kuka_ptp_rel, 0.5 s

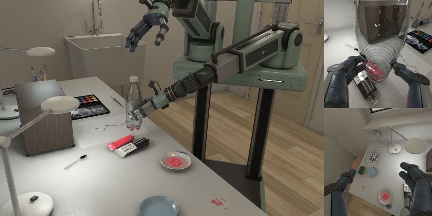R joints 11 117 31 0 -69 111, 622 -284 443, 73 -15 -67, -41 -87 -26, 100, tips 0 -59 146, 12 58 146, -12 58 147. L joints -41 75 102 60 -37 15, 469 -371 141, 17 -85 -50, -98 -20 0, 55, tips 0 37 145, 12 -35 146, -12 -35 146. Torso joints 632. Camera 1498 0 623, -89 -23 -39, -26 97 2

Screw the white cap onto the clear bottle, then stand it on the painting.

R: GRIP(100.2)
L: PTP_REL {A1 -10.86, A2 0.65, A3 47.6, A4 -5.58, A5 6.44, A6 8.86}
L: GRIP(40.1)
